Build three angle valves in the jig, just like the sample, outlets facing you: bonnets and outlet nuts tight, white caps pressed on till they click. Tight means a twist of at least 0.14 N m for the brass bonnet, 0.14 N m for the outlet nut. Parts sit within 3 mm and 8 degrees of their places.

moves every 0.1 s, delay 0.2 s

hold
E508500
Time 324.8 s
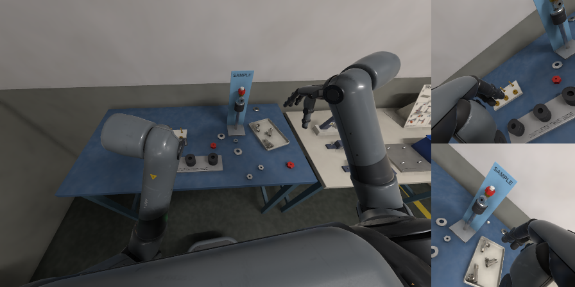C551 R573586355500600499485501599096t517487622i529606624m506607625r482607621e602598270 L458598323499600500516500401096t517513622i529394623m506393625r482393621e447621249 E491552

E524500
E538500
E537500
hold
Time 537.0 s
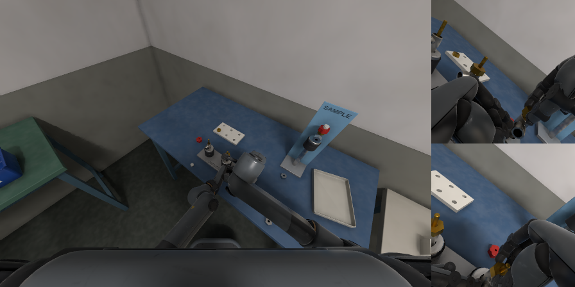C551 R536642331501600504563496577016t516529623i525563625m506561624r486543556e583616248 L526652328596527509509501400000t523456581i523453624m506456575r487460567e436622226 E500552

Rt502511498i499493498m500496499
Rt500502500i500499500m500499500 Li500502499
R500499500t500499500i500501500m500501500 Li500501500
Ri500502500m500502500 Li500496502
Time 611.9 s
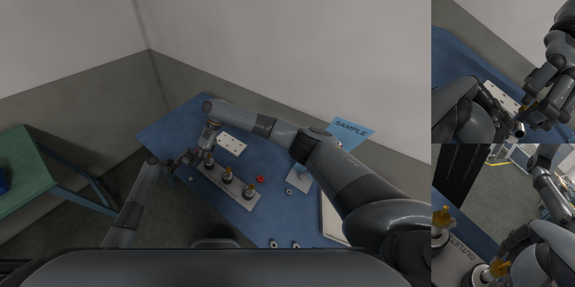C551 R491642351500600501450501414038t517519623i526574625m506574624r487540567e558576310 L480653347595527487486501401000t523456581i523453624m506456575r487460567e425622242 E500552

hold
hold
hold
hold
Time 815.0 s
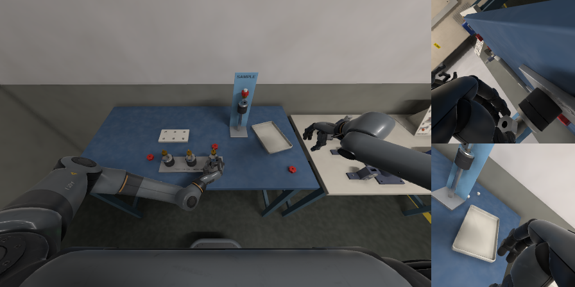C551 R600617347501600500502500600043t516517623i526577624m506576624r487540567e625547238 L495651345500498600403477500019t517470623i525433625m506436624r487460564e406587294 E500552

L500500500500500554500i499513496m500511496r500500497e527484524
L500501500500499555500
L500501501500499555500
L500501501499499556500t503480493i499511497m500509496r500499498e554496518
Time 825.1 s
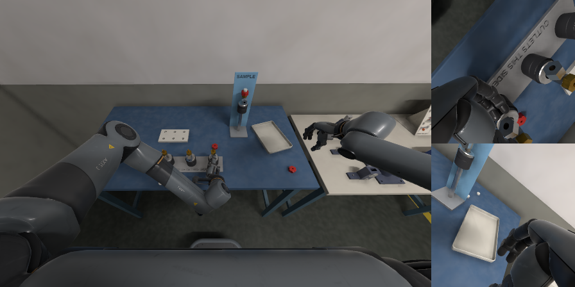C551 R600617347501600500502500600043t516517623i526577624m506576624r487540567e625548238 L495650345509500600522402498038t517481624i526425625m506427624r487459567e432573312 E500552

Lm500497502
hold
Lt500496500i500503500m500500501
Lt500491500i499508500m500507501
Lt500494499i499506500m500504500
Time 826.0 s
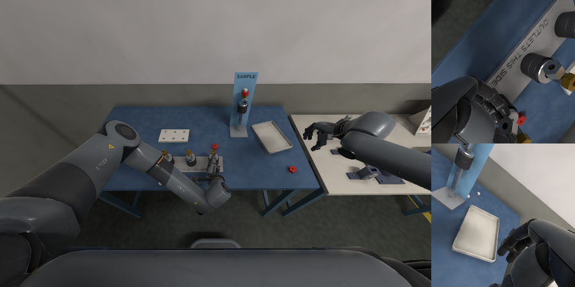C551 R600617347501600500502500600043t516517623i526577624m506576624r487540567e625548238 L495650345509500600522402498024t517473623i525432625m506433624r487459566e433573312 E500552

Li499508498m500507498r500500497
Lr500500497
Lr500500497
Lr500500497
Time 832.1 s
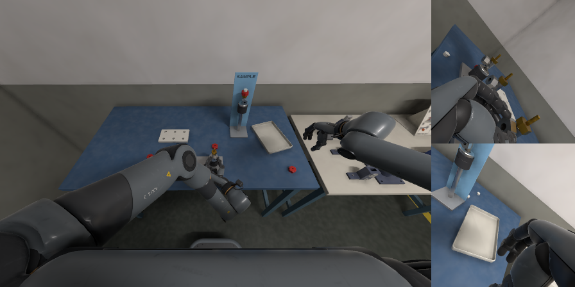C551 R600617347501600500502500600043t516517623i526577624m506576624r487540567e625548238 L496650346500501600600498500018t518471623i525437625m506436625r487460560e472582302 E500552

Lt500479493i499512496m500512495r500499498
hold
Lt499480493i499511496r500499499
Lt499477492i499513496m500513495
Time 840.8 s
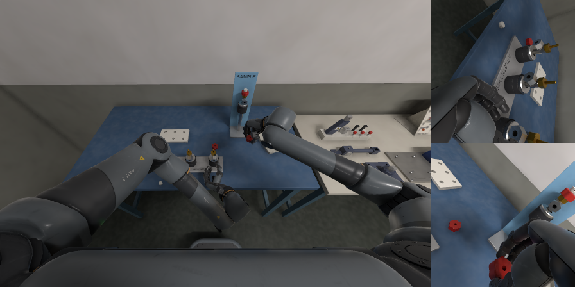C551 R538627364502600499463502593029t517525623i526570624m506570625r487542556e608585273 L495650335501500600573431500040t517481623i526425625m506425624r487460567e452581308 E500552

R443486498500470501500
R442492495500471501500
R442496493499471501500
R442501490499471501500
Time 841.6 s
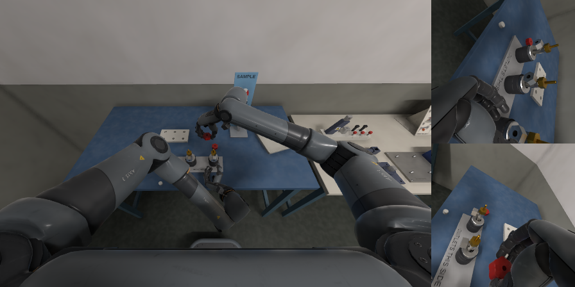C551 R487621360502600498404503529029t517525623i526570624m506570625r487542556e583581300 L495650335501501600573431500040t517481623i526425625m506425624r487460567e452580308 E500552

R463513491500481501500
R480517495501489501500
R494519498501497500500
R501513500
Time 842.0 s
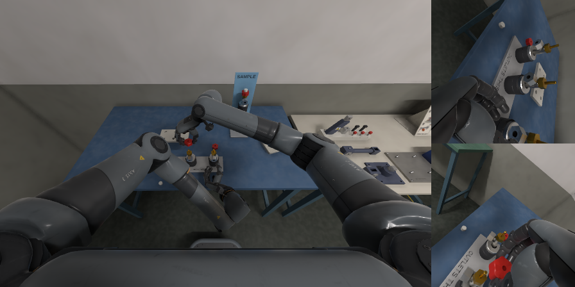C551 R468626356502600498400502496029t517525623i526570624m506570625r487542556e564580307 L496650335501501600573431500040t517481623i526425625m506425624r487460567e453581308 E500552

Rt500515496i500493499m500492497r500501500
hold
hold
R500503496500502500500
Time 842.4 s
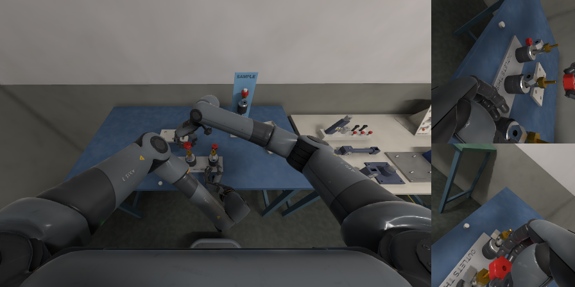C551 R467631356502600498400502496029t516525623i526570624m506570625r486542556e561582307 L495650335501501600573431500040t517481623i526425625m506425624r487460567e452581308 E500552

R500506493500503500500
R500507495
R500507498
R500507500500500499500
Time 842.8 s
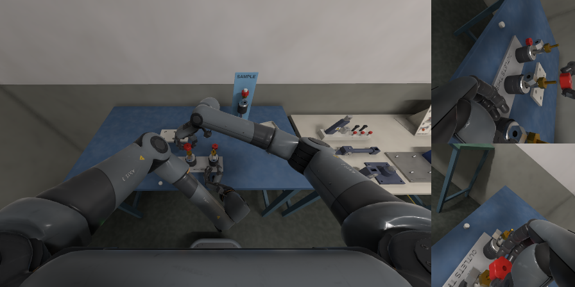C551 R467632354502600498400502498029t515525623i526570625m506570625r486543556e562583306 L495650335501501600573431500040t517481623i526425625m506425624r487460567e452580308 E500552

R500507501
hold
R500501500
hold
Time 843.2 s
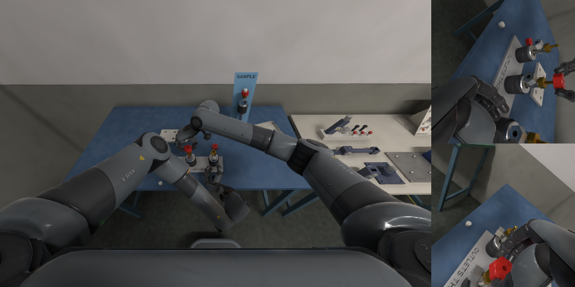C551 R468635354503600498400503498029t515525623i526570625m506570625r486543556e562584306 L495650335501501600573431500040t517481623i526425625m506425624r487460567e452580308 E500552

Rt503515496
R500500500
R500503501
R499507502
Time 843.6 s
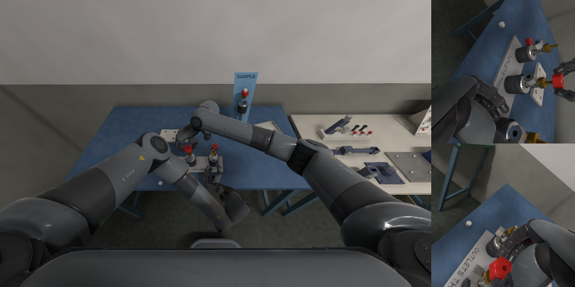C551 R467635354503600498400503498029t516525623i526570625m506570625r486543556e562584306 L495650335501500600573431500040t517481623i526425625m506425624r487460567e452581308 E500552

R499509502499501500500
R499509501
R499508501
R500506501
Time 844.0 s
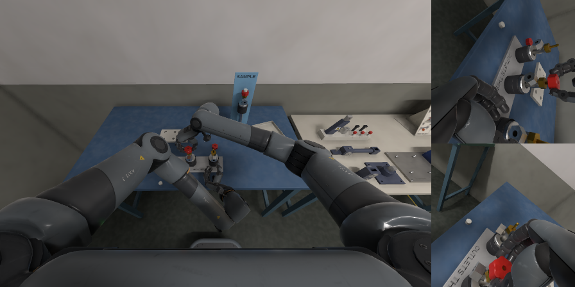C551 R467638355503600497400503499029t517525623i526570625m506570625r486543556e561585305 L495650335501501600573431500040t517481623i526425625m506425624r487460567e452581308 E500552

hold
R500501500
hold
hold
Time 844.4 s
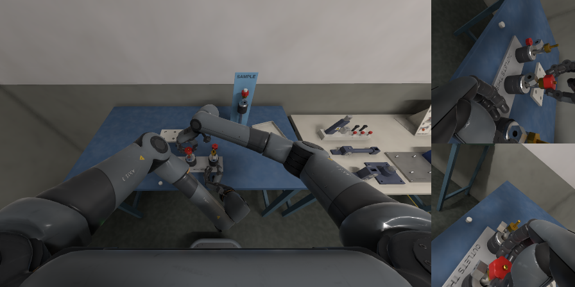C551 R467640355503600498400503499029t517525623i526570625m506570624r486543556e560586305 L495650335501500600573431500040t517481623i526425625m506425624r487460567e452580308 E500552

Rt501511498i500495499m500494498
R500500500t500504500i500498500m500498500
Rt500499500i500501500m500501500
R500499500t500499500i500502500
R500492500t500499500i500502500m500502500
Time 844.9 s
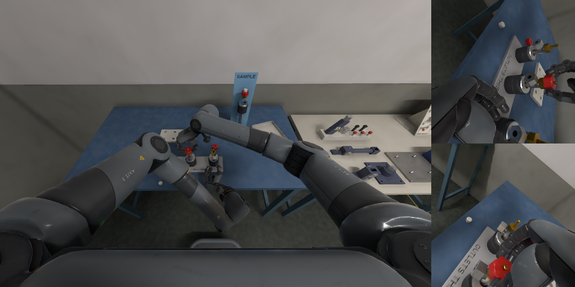C551 R467640356503600498400503499030t516524623i526570625m506570624r486543556e560586305 L495650335501500600573431500040t517481623i526425625m506425624r487460567e452581308 E500552

R500483501t500498500i500503500m500503500
R504473505500501500500t500495500i501505500m500506500r500499502
R510467511501502500500t500489500i501510500m500510500r500499505
R523469522500504500500r500497506
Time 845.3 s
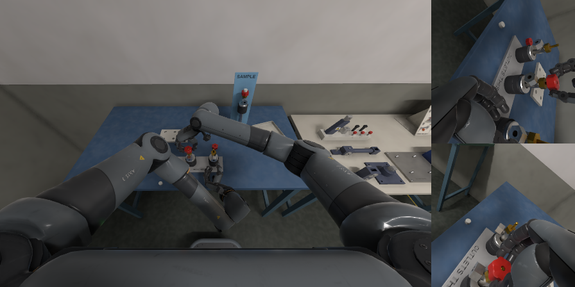C551 R467637356503600497400503499034t516522624i526572625m506572625r486543556e560584306 L495650335501501600573431500040t517481623i526425625m506425624r487460567e452580308 E500552

R534476532500505501500r500498506
R541487539501507501500r500499505e516487503
R544498542501507501500r500500504
R542513540500507501500
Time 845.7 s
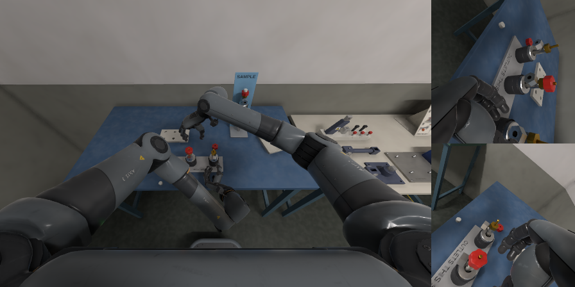C551 R477624365502600498400502505054t516512624i527582625m506582625r487540563e566579308 L495650335501500600573431499040t517481623i526425625m506425624r487460567e452580308 E500552

R536527535500506500500
R527542526501505500500
R518551517501503500500
R512551511501502500500
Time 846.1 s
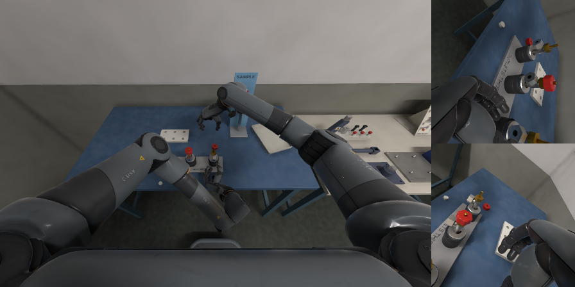C551 R495629381501600498401501515055t516511624i527582625m506582625r487540566e568577308 L495650335501500600573431500040t517481623i526425625m506425624r487460567e452581308 E500552

R507544507
R504534504
R501524501
R500512500
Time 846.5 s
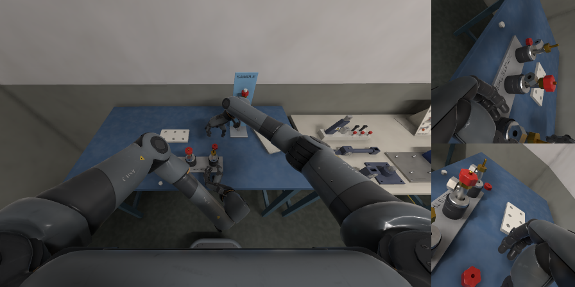C551 R501650387500600499402500518055t516511624i527582625m506582625r487540566e560582307 L495651335501501600573431500040t517481623i526425625m506425624r487460567e452581308 E500552

hold
hold
R500500500500501500500
hold
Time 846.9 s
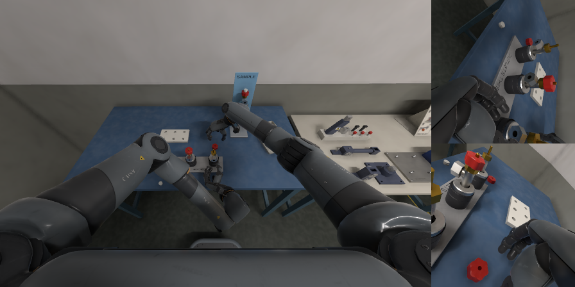C551 R502656387500600499402500518055t516511624i527582625m506582625r487540566e555583307 L495650335501501600573431500040t517481623i526425625m506425624r487460567e452581308 E500552

hold
R498506495500497499500
R496513490500495499500
R495519489500494500500
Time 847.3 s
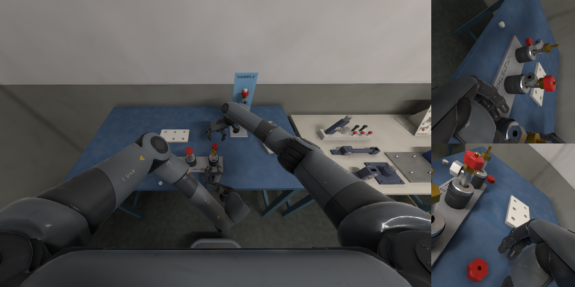C551 R502656387500600499402500519055t516511624i527582625m506582625r487540566e556583307 L495650335501501600573431500040t517481623i526425625m506425624r487460567e452581308 E500552

R496523490501495500500
R497520493501497500500
R499516497500498500500
R500508499
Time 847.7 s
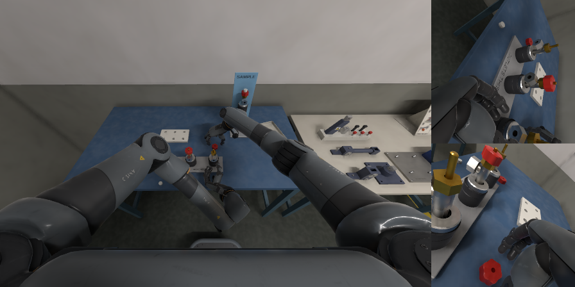C551 R500664383501600500401501511055t516511624i527582625m506582625r487540566e551585306 L495650335501500600573431500040t517481623i526425625m506425624r487460567e452581308 E500552

hold
hold
hold
hold
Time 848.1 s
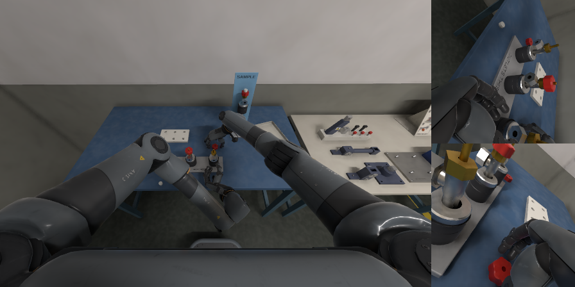C551 R500669382501600500400501509055t516511624i527582625m506582625r487540566e547585306 L496651335501501600573431500040t517481623i526425625m506425624r487460567e453581308 E500552

hold
R499500500t501506500i499495500m500494500
R499501500t501512500i499489500m500489500
R500501500t500512500i499488500m500488500
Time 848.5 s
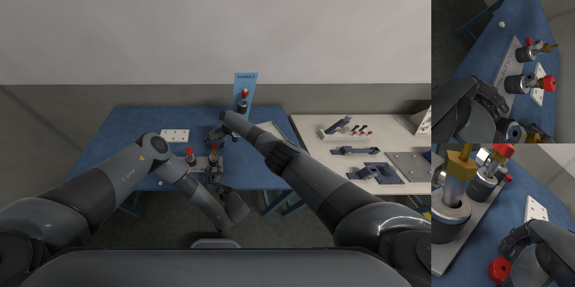C551 R500669382501600500400501509055t516511624i527582625m506582625r487540566e546585306 L495650335501501600573431500040t517481623i526425625m506425624r487460567e452581308 E500552

Rt500511500i499488500m500488500
Rt500508500i499494500m500495500
Rt500499500i500499500m500499500
Rt501505498i500498499m500498498r500500499
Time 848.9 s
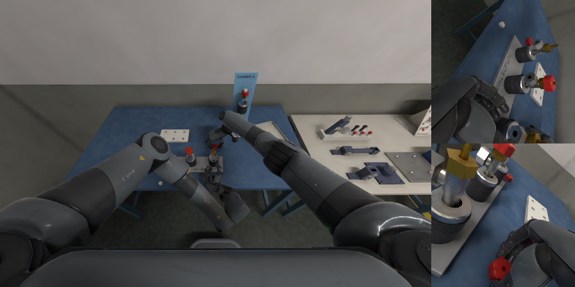C551 R500669382501600500400501509031t517522624i526569625m506569625r487540566e545585306 L495650335501500600573431500040t517481623i526425625m506425624r487460567e452581308 E500552

Rt501511497i500494498m500494497r500500497
Rt501516496i499493498m500493497
Rr500500497
Rt501515497i499492498m500492498r500500497
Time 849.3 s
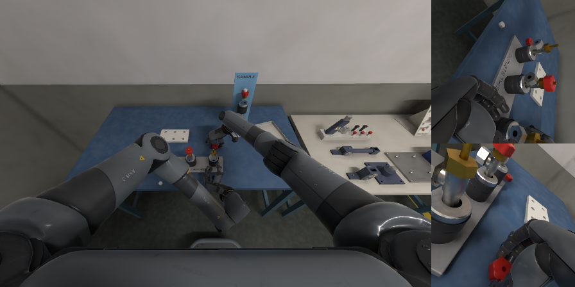C551 R500669382501600500400501509029t517523623i525568625m506569624r487540565e545585306 L495650335501501600573431500040t517481623i526425625m506425624r487460567e452581308 E500552

Rr500500497
R500498500t502515497r500500497
R500491500r500500497
R500481500
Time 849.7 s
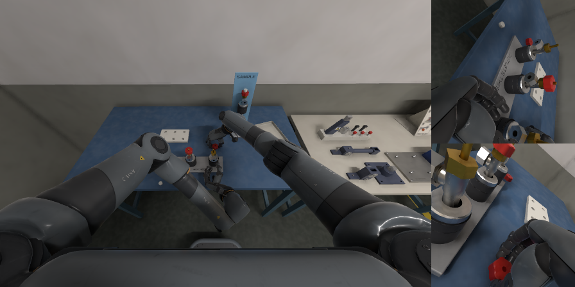C551 R500669382501600500400501509029t516523623i525568624m506569624r487540561e545585306 L495650335501500600573431500040t517481623i526425625m506425624r487460567e452581308 E500552

R500469498e535501501
R500459496r500501498e539495501
R500449493
R499441491
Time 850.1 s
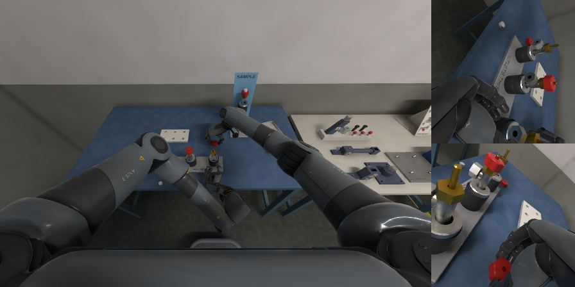C551 R499658382501600500400501510029t517523623i525568624m506568624r487540559e556585305 L495650335501501600573431500040t517481623i526425625m506425624r487460567e452580308 E500552

R498438487499499500500r500502499
R497441481
R496455467499498500500
R496472453498498500500e531498488
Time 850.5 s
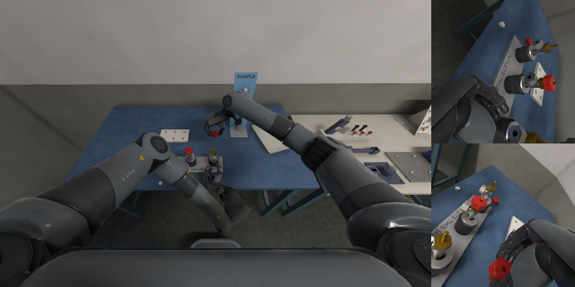C551 R499633377502600500400502509029t517523623i525568624m506568624r487542557e571581305 L495650335501500600573431500040t517481623i526425625m506425624r487460567e452580308 E500552

R496491451498498500500e527503486
R497506460498498500500e518507486
R498516477
R498520493
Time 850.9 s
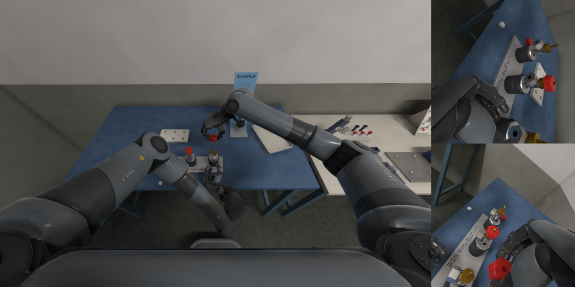C551 R497624359502600499400502507029t517523623i525568624m506568624r486543556e584579301 L495650335501500600573431499040t517481623i526425625m506425624r487460567e452580309 E500552

R498514500
hold
R501500500
hold
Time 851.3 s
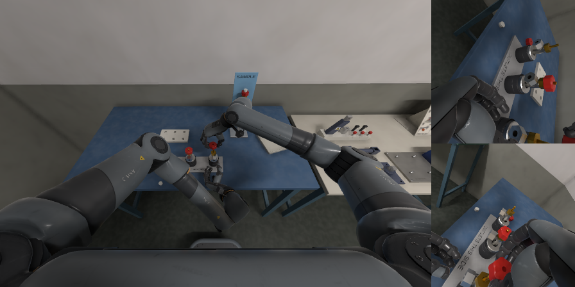C551 R497630355502600498400502506029t517523623i525568624m506568624r486543556e586583297 L495651335501501600573431500040t517481623i526425625m506425624r487460567e452581308 E500552

hold
hold
R501504498499499500500
R502508496
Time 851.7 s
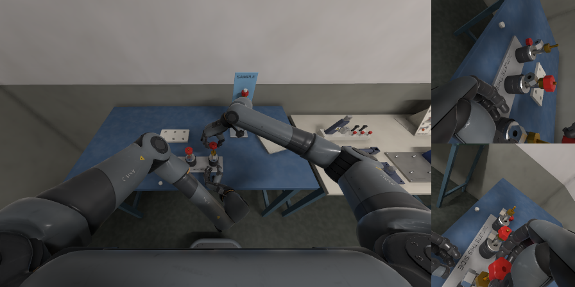C551 R497630355502600498400502506029t517523623i525568624m506568624r486543556e585583298 L495650335501500600573431500040t517481623i526425625m506425624r487460567e452581308 E500552

R501508496499499500500
R501506498
R500506500
R499507501
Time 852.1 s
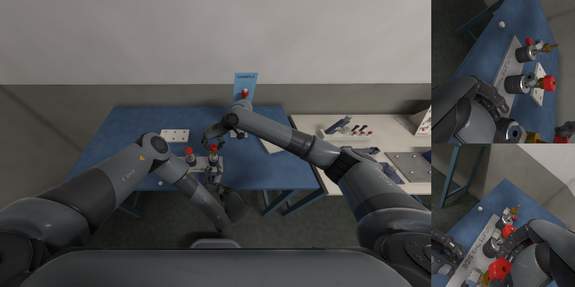C551 R497633354502600497400502504029t517523623i525568624m506568624r486543556e586584297 L495650335501500600573431500040t517481623i526425625m506425624r487460567e452581308 E500552

R499505500
hold
hold
hold
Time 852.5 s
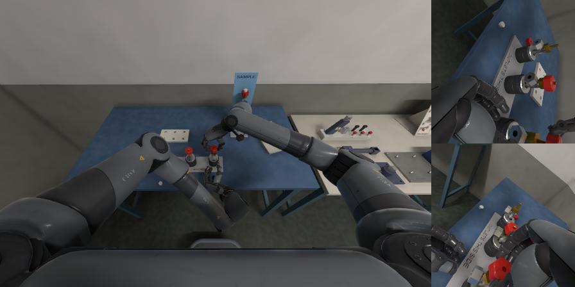C551 R497636354502600496400502504029t517523623i525568624m506568624r486543556e585585297 L495650335501501600573431500040t517481623i526425625m506425624r487460567e452581308 E500552

R500503501
R500507502
R499509502
R499509502
R499507502
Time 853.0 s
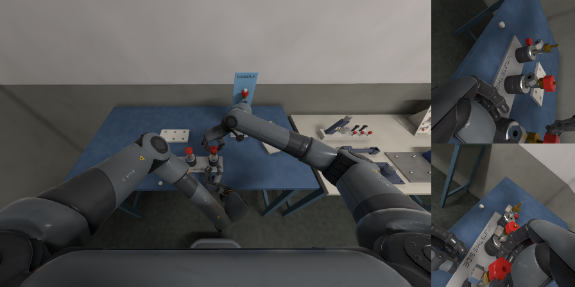C551 R497637354502600496400502504029t517523623i525568624m506568624r486543556e585585297 L495650335501500600573431500040t517481623i526425625m506425624r487460567e452581308 E500552

R500505501
hold
R500501500
hold
